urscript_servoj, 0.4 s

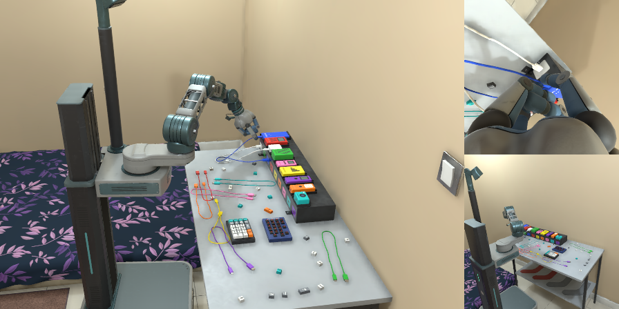R joints 0 -69 59 66 34 34 38, 575 459 91, 52 6 -85, 84 10 53, 0, tips 0 21 128, 10 0 158, 0 -19 96, -10 0 158. Torso joints 587. Base. Camera 322 -1707 1115, 6 89 -46, 100 -6 2
servoj([-0.0031, -1.2040, 1.0385, 1.1458, 0.5941, 0.5872, 0.6615])
rq_move(255)
set_thumb([0.000, 0.021, 0.128])
set_index([0.010, 0.000, 0.158])
set_middle([0.000, -0.019, 0.096])
set_ring([-0.010, 0.000, 0.158])
set_torso([0.587])
set_base([0.000, 0.000, 0.0000])

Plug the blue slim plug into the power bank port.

servoj([-0.0232, -1.1667, 1.0539, 1.1184, 0.5948, 0.5947, 0.6488])
set_thumb([0.000, 0.027, 0.122])
set_index([0.001, 0.000, 0.154])
set_middle([0.000, -0.023, 0.098])
set_ring([-0.004, 0.000, 0.155])
set_base([0.000, 0.000, 0.0002])
